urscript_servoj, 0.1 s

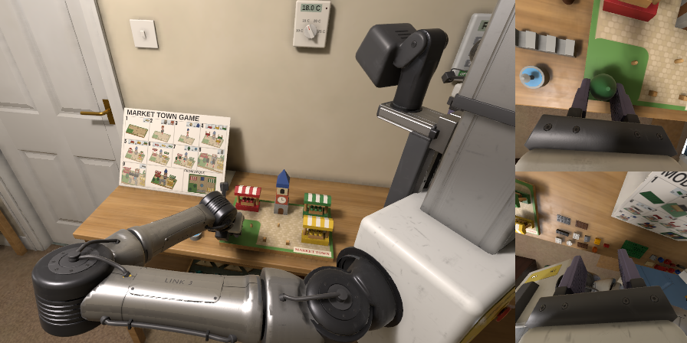R joints 30 119 14 130 141 -104 54, 214 -364 369, 0 0 -100, -19 -98 0, 51. L joints 103 61 -116 131 -112 49 -143, 449 212 58, 37 -33 -87, -64 -76 2, 34. Torso joints 423. Base. Camera -107 451 676, 71 -42 -56, -50 -86 1
servoj([0.5286, 2.0738, 0.2460, 2.2713, 2.4594, -1.8205, 0.9349]) # right
rq_move(115) # right
servoj([1.8056, 1.0723, -2.0286, 2.2851, -1.9473, 0.8603, -2.4956]) # left
rq_move(162) # left
set_torso([0.423])
set_base([0.000, 0.000, 0.0000])

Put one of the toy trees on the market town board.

servoj([0.5305, 2.0740, 0.2457, 2.2697, 2.4605, -1.8236, 0.9340]) # right
servoj([1.7875, 1.0627, -2.0372, 2.2763, -1.9641, 0.8604, -2.4853]) # left
rq_move(183) # left
set_torso([0.422])
set_base([0.000, 0.000, -0.0001])
